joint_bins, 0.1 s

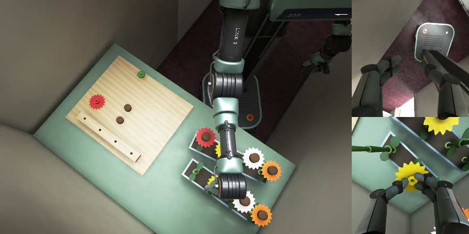R joints 37 4 63 3 -101 -101, 601 -274 198, -1 0 -100, -15 99 0, 11, tips 0 -12 145, 12 16 146, -12 15 146. L joints -59 3 114 0 -55 93, 55 254 12, 0 3 -100, 1 -100 -3, 39, tips 0 29 145, 12 -28 147, -12 -28 147. Torso joints 932. Base. Camera 592 -433 1168, -25 1 -97, 3 100 1

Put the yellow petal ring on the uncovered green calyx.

128 128 126 128 130 128 0 128 128 128 128 128 128 128 128 128 128 128 128 128 128 128 80 128 128 128 128 128 128 128 128 128 128 128 128 128
